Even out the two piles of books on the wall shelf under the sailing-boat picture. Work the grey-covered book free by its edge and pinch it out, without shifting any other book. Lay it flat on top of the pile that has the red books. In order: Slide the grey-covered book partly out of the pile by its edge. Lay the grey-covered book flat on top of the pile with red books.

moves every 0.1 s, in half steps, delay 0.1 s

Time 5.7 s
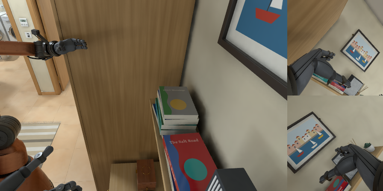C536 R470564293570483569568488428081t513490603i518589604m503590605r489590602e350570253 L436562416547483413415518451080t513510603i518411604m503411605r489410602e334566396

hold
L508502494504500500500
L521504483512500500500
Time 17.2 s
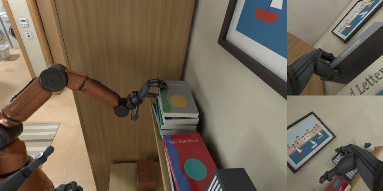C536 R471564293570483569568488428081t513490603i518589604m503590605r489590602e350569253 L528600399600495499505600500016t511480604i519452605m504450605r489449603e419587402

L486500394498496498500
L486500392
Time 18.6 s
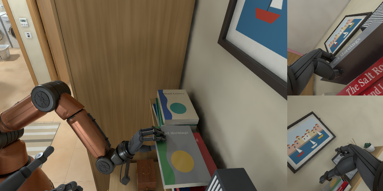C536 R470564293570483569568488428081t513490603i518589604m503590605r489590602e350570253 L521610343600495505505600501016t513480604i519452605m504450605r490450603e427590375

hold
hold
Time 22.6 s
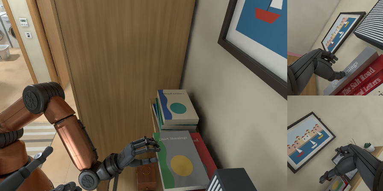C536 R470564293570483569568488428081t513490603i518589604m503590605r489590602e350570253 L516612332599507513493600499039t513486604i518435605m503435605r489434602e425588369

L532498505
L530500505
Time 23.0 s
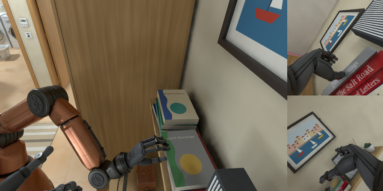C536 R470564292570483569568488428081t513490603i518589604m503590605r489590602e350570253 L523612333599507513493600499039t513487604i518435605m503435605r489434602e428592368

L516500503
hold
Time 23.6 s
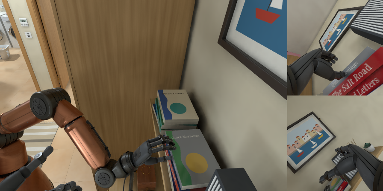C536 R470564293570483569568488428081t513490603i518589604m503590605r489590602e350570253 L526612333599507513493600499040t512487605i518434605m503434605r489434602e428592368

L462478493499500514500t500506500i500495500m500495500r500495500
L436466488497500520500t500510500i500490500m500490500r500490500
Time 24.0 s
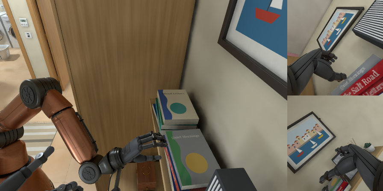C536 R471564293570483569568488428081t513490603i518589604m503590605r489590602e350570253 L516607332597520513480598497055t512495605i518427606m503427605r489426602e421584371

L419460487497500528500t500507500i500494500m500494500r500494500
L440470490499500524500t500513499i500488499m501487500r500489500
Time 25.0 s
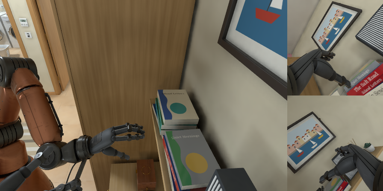C536 R470564293570483569568488428081t513490603i518589604m503590605r489590602e350570253 L498600329591541512460591495080t513511603i518412604m504411605r489410602e403569378

hold
hold
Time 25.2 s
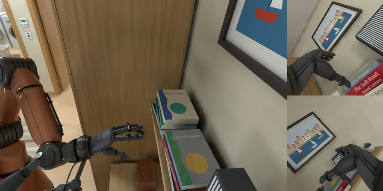C536 R470564293570483569568488428081t513490603i518589604m503590605r489590602e350570253 L498600329591541512460591495080t513511603i518412605m504411605r489410602e403569378

hold
hold
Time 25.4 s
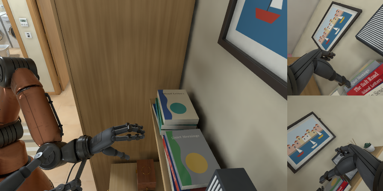C536 R470564293570483569568488428081t513490603i518589604m503590605r489590602e350570253 L498600329591541512460591495080t513511603i518412605m504411605r489410602e403569377

done
